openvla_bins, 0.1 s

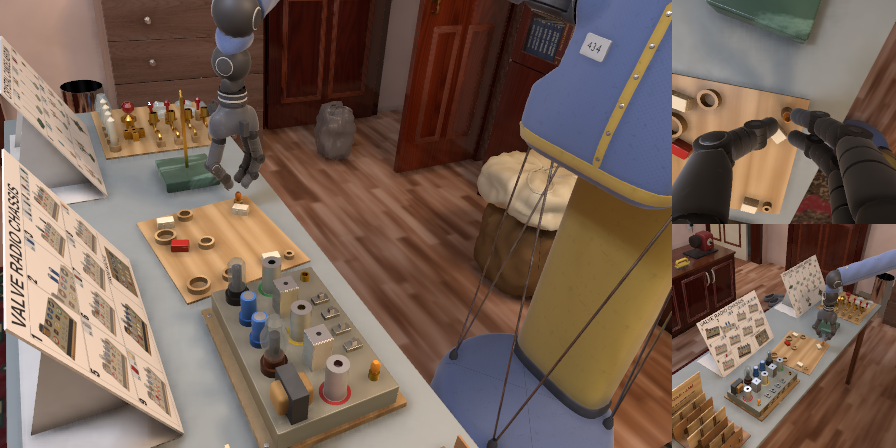R -227 -102 1169, -8 83 55, 74 -32 59, 12, tips 0 -18 176, 15 17 178, -15 16 178. Base. Camera 651, 8 -83 -55

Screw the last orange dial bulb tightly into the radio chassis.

128 133 132 129 127 128 20 128 128 128 128 128 128 128 128 128 128 128 128
